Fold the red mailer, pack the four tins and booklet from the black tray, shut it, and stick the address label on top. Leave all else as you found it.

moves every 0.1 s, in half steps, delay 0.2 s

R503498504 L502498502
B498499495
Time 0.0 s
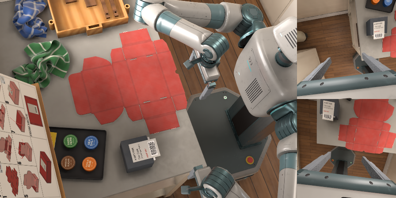C567 R587841410500600500471500596128e538809468 L584845303500600500471500596128e649815263

B494496483
R501498504 L501496506 B489493467
R501498508 B483490452
B478488440
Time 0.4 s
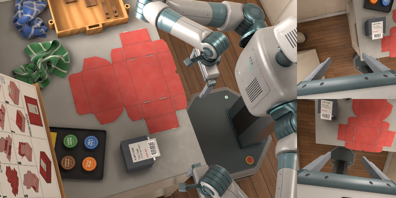C567 R588841416500600501476499597128e542809477 L580846308500600501475499597128e643815267

B475486432
B475486429
B475486430
B478487436
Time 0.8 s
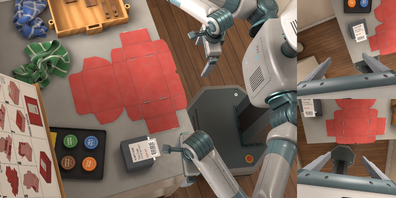C567 R596840441500600500494500600128e562809509 L568845337500600500494500600128e621815284

B481489446
B486492460
B492495477
hold
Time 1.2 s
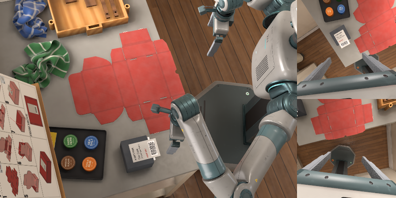C567 R606840461500600500510500599128e583809532 L561845363500600500510500599128e606815301

hold
hold
hold
hold
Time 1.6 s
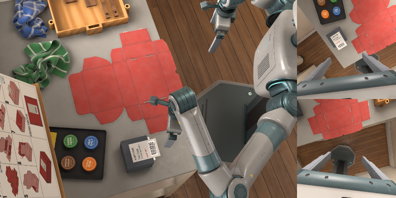C567 R606841461500600500512500599128e584810534 L560845364501600500511500599128e604815303

hold
hold
hold
R465510508500494500500e509498529
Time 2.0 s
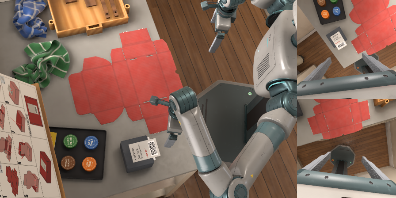C567 R606840462500600500511500599128e584809534 L561845364500600500511500599128e604815303

R428520517500486500500e522488555
R395530526500482500500e531480572
R383532528498480500496e536468567
R379532527498480502500e534464557
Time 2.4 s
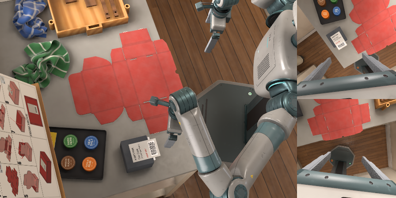C567 R598843463501600501506499600128e587808541 L561845364500600500511500599128e604815303

R379532527498480502500e534456543
R379532527499478504500e527458530
R377532527499478504495e515480516
R377532529499478504500e498508502
